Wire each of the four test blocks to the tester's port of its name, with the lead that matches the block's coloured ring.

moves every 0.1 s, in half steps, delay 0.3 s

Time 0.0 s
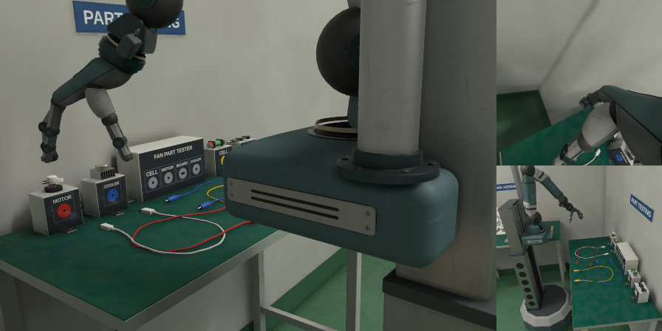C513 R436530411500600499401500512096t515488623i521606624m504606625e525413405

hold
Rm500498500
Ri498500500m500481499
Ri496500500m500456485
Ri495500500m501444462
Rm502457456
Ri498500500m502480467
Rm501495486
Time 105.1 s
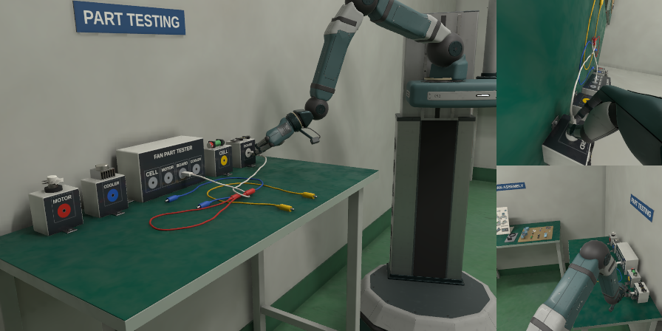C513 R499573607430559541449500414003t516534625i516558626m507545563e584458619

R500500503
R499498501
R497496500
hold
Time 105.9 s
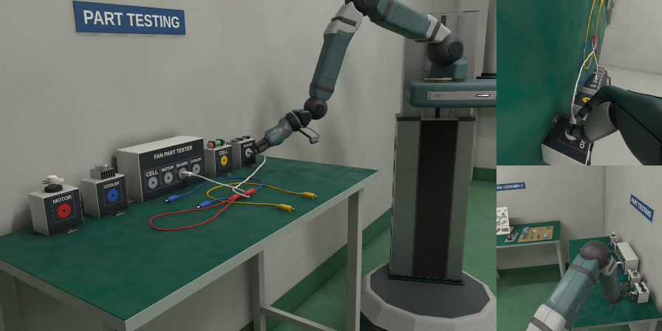C513 R499572607430559542449500414003t517534625i516558626m507545563e584458619

Rt500520493i503480492
Rt501522492i504478490
Rt501525491i505476489
Rt501527489i505474487
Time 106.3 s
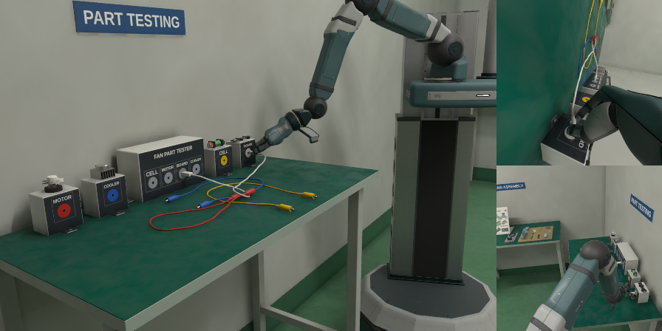C513 R499572607430559542449501414002t517534625i516557625m507545563e584458619

hold
R496500501501500499500t502532486i506468483
R492498500503500489500t504542477i508460474
R490496499503500483500t505543476i509459472
R493498501501500493500
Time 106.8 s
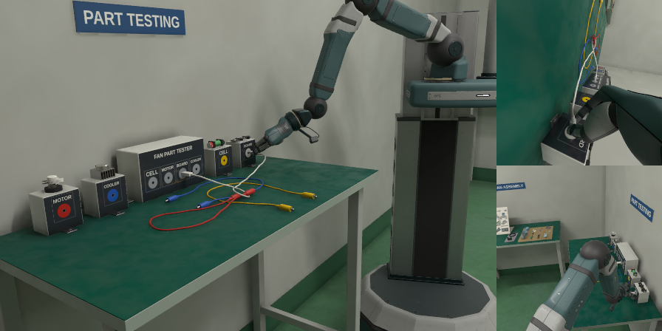C513 R499572607431559542449501414002t516534625i517557625m507545563e584458619

R496500504499500507500t504543476
R499504507496502518500
R497504509495502526500
R496504507496500521500
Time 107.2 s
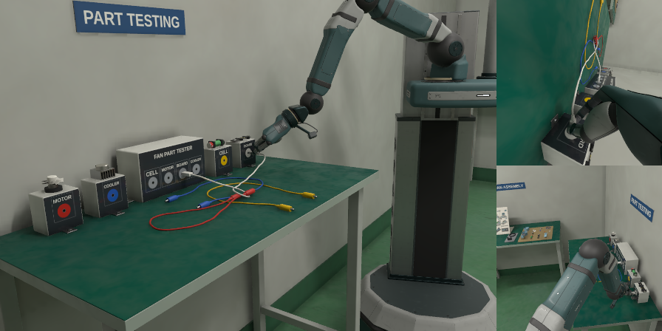C513 R498572607434562543449505414001t517535624i516557625m507545563e584456619

R492502506499500513500
R486498503501500496500
R483496503504500482500
R483494506504502476500
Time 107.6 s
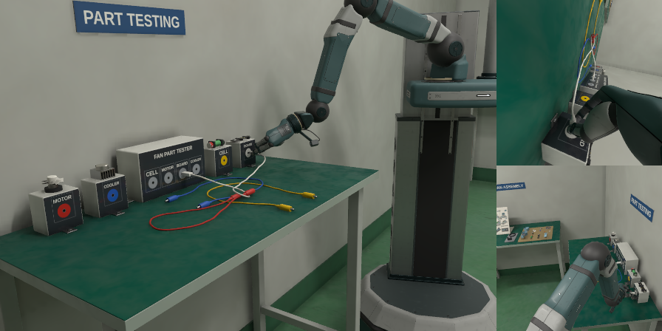C513 R499573608427554541449495414001t517536624i516557625m507545563e582461619

R485494507504502479500
R489500509503502491500t499541476i510458471
R496502507499500507500
R496504504497500520500t496540477
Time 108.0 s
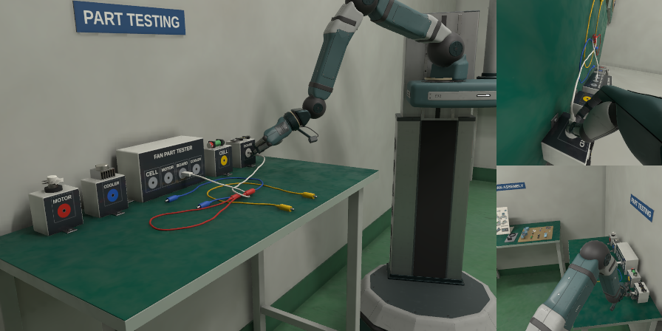C513 R497572608434562543448504415000t521536624i516557625m507545563e584457620

R494504503495500526500t496538478
R496502504496500521500t495537479i510456470
R496500504497500511500
R493500504501500496500
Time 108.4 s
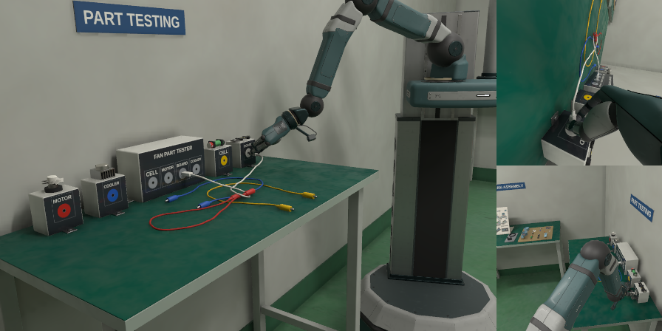C513 R497572608430558542448500415000t523539623i516559625m507545563e583460620

R493498504504500484500t494537479i510455469
R493498504503500489500
hold
Rt493537480
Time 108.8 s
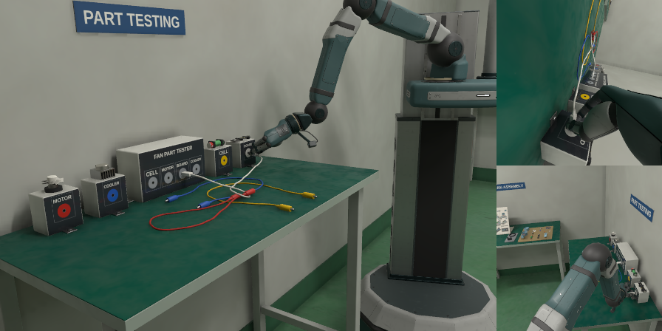C513 R497572608429556542448498415000t522539623i516559625m507545563e583459620

hold
hold
Rt494537479i510454468
R493498504
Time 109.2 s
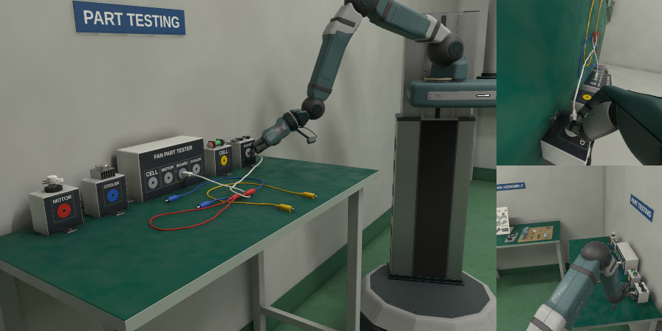C513 R497572608431558542448500415000t521538624i516559626m507545563e583459620

hold
hold
hold
R492500503500500500500
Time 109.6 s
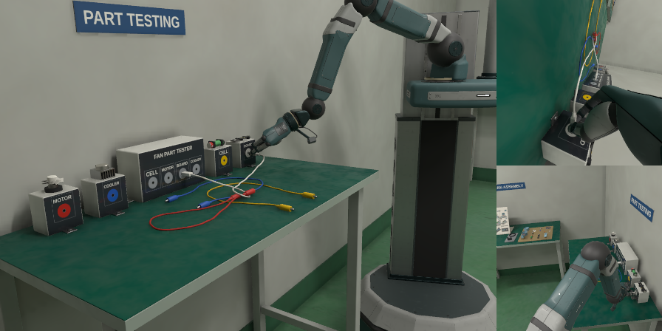C513 R497572609431558542448500415000t514538624i516559626m507545563e583458620

Rt503536481i508457471
R499498499t503533483i508459474
R506500494t502531485i507461476
R513502487500496500500t504531486i507462478
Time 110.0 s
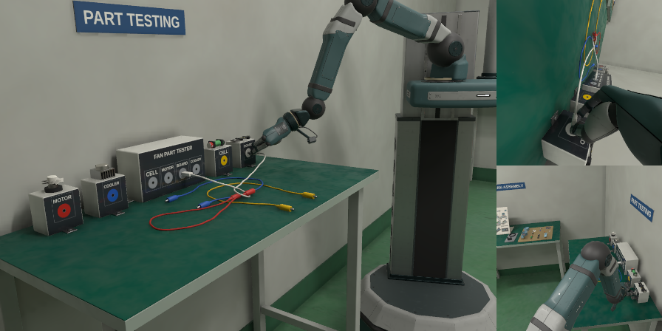C513 R497572609431559542448501415000t512538624i516559625m507545563e583458620

R520502483t509532486i506466479
R524504484500496500500t519527490i503481490
R520504486t520509499i499505504m500500499
R511504491500498500500t520502503i498511508
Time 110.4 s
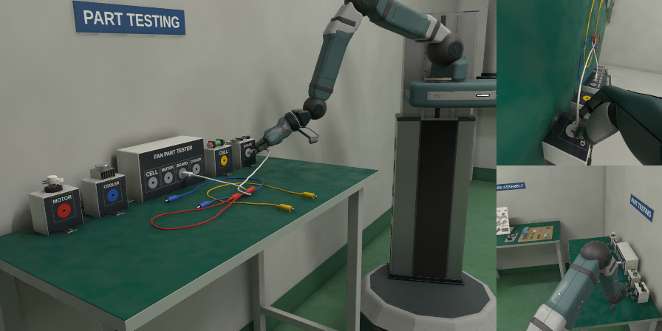C513 R499573607430559541449500414000t496544619i519540618m507545563e584458619

R504502496
R501500499t519503502i499505503
hold
hold
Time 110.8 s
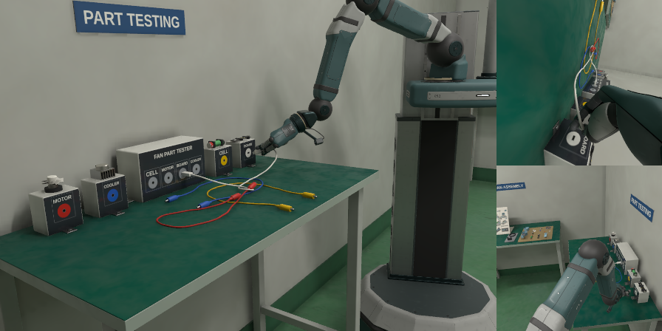C513 R503573605430559540451500413000t496548618i519538618m507545562e584458617

R514506494499500496500
R528512486497500492500
R539518480496498490500
R545524477494500489500
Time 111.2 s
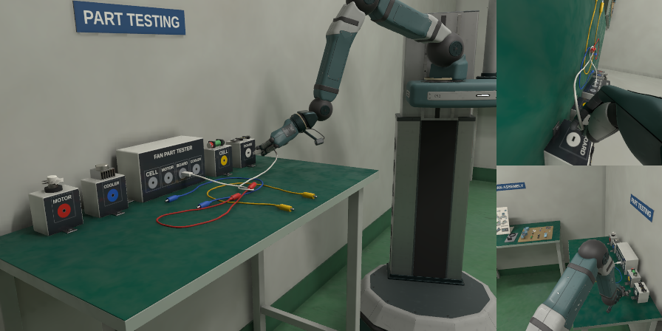C513 R504574604430560540451500413000t495548618i519539619m507545562e584457617

R531528483496500490500
R514526491
R504518499
R500508500
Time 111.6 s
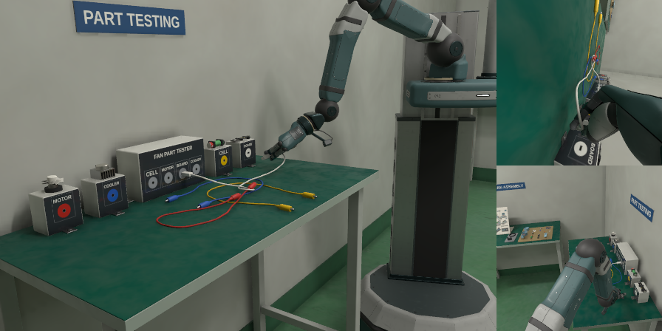C513 R512578600434566537451501413000t495547618i519539619m507545562e585457614

R500502497
hold
hold
hold
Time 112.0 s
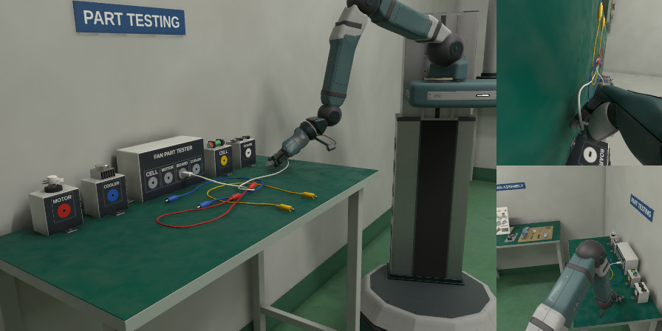C513 R513582600435566537451501413000t495547618i519539619m507545562e584459614

Rt519503502i499506503m500500502
Rt517493505i497517506
Rt513481506i496529507m499499509
Rt519476506i496532506m499499507
Rt520480504i497526502
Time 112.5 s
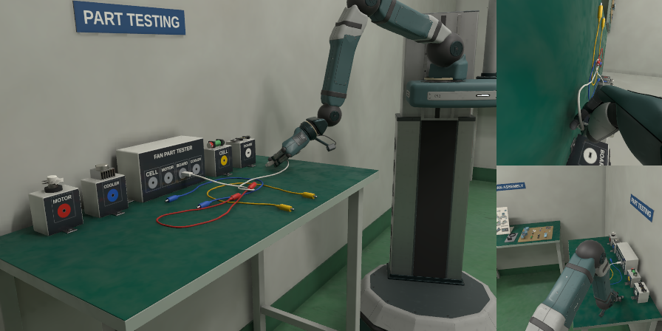C513 R513582599435566537452501413000t494546618i519540619m507545563e584459614

Rt511488501i499512500m500500502
Ri500503500m500500502
Rt501500500i500498500m500500502
Rt499501500i500497500m500500502
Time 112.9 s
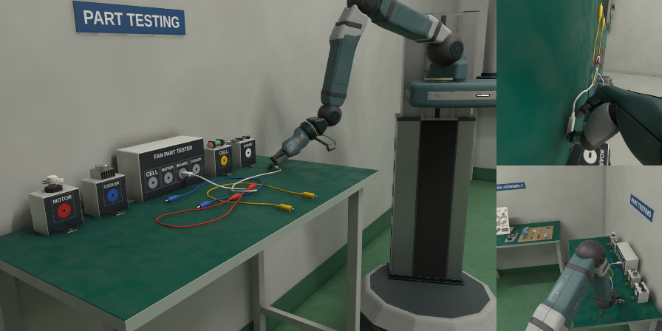C513 R513582599435566537452501413023t515521624i515574625m506544570e584459614

Rt499502500m500500502
Rt499501500m500500502
hold
Rm500500501
hold
Rm500500501
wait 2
R499488501494506492500t500503500i500497500
R499474501489512483500t501513497i502487497m500500498
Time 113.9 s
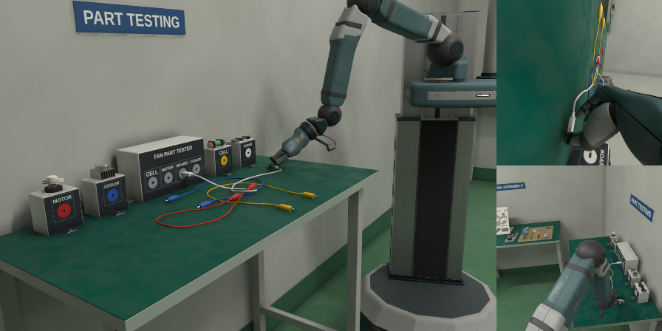C513 R513582599435566537452501412022t515521624i515572625m506544574e584459614

R500458503481520476500t500506499i500494499m500500499
R503448506476526471500t501516496i502485496m500500498
R506448508473532471500t499494502i499506502m500500501
R507458510474534472500
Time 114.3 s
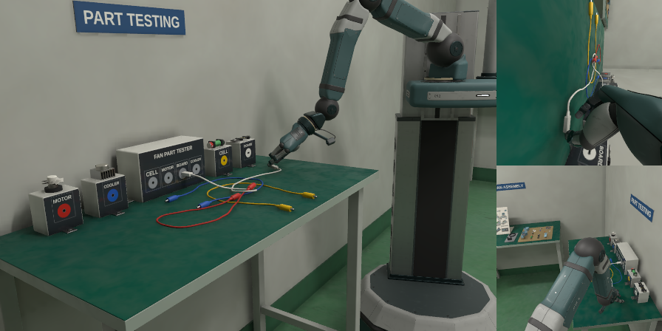C513 R513577600446576536444500417009t516529623i516564624m506544573e587453615

R507482510477532475500m500500502
R506502508479530479500
R504512507484524485500
R503510506489516489500
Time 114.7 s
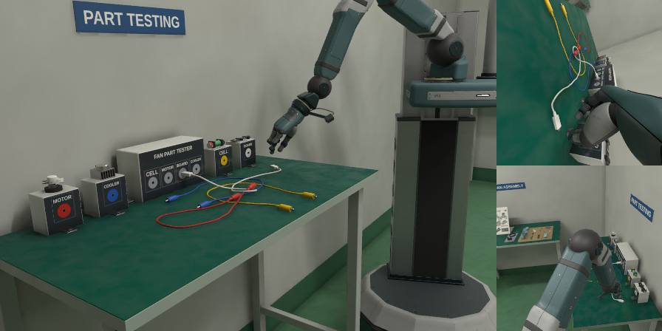C513 R515569601472591530426499433016t515525624i516569626m506544574e593444619

R503506503493510493500
R501504501
R501502501499502499500
hold
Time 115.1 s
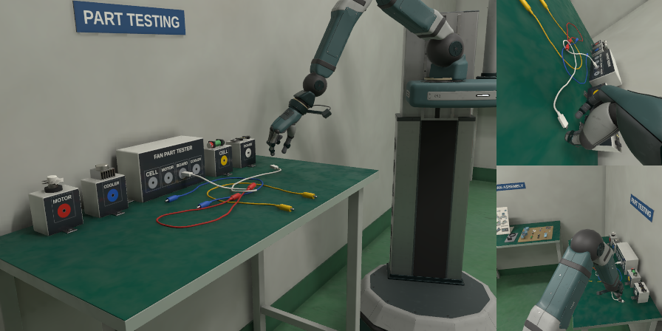C513 R517571602485596524417501444018t515524625i515569626m506544574e592445619

hold
hold
R490510496496506496500t500506499i500496499
R483522492491512494500t501516496i501486496m500500498
R480528489489516494500t501508499i501494499m500500499
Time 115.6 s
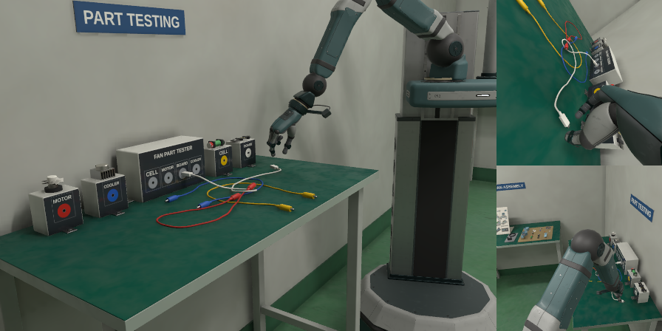C513 R517572602486596523417501445018t515524625i515569626m506544574e592445620

R483526489489516494500t502515496i502486496m500500497
R490526493t500494502i499506502m500500501
R497528497499502499500
R501524499
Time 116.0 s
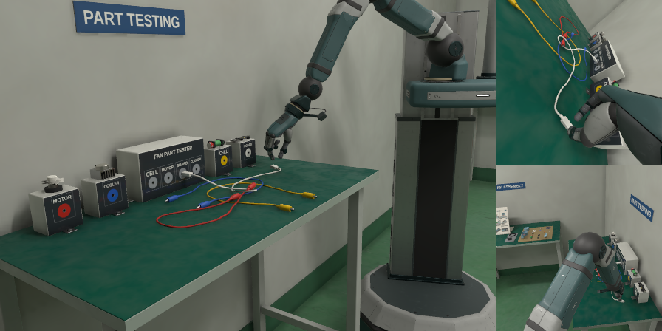C513 R514576600492598518412501453003t516534623i516560624m506544573e588451619

R501516499t499495501
hold
hold
R501508501t500505500i500497501
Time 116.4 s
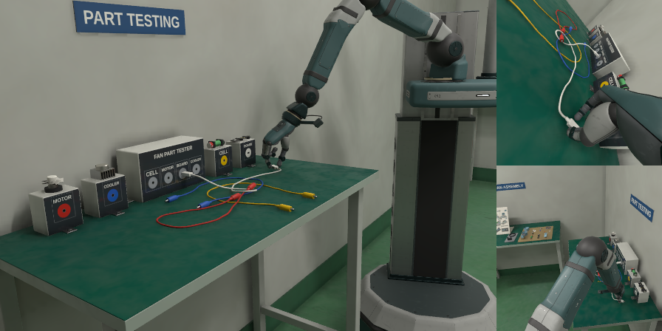C513 R513581599493598516411501455010t515529624i515564625m506544574e586454618

hold
Ri500496500
Rt500505500i501494500
Rt500504500i501494500
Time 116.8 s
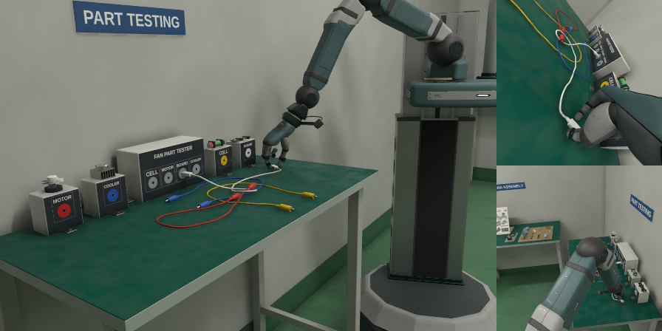C513 R513581599493598516411501455007t515532624i515563626m506544574e586454618

Rt500504500i501494500
Rt500502499i501495498
Rt500506498i501492497m500500498
Ri502491497m500500497
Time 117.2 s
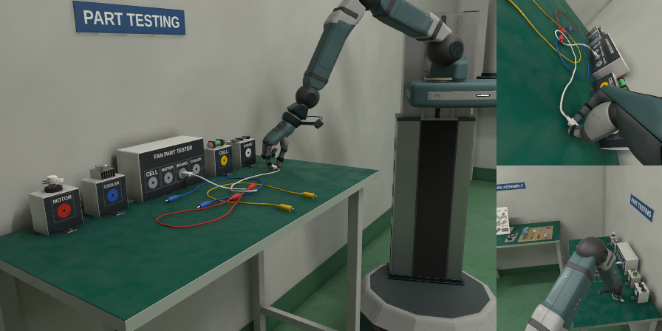C513 R513581599492598516411500455003t515535625i515561627m506544574e586454618

Rt501507498i502490497
Rm500500497
Rm500500497
Rm500500497
